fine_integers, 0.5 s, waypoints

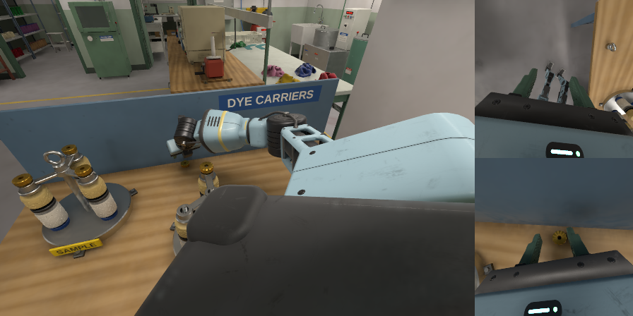R 604 -607 75, 51 -35 -79, -57 -82 0, 50. L 398 253 316, 0 1 -100, 31 -95 -1, 64. Base. Head -66 38. Camera 123 -79 578, 32 -72 -61, -91 -41 0
60398,-60686,7532,26746,-8384,9229,4973,39809,25282,31635,-30973,-4888,-45,6363,0,0,0,-11494,6603

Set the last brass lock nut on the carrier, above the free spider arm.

60359,-61537,2152,26746,-8387,9235,4973,39803,25279,31631,-30972,-4886,-44,6363,3,4,0,-11485,6604
